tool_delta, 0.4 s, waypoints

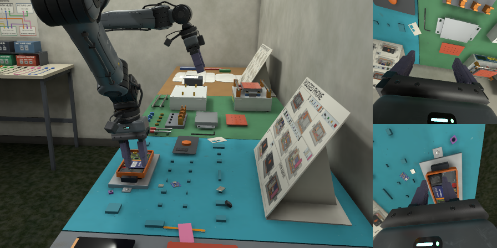R -137 396 876, 13 99 -1, -98 13 14, 36. L 56 201 1327, 34 94 -2, 7 0 100, 94. Base. Camera 458, 0 31 95, 100 -1 0

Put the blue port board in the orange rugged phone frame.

R502479504498501558500 L500500500 B500500500
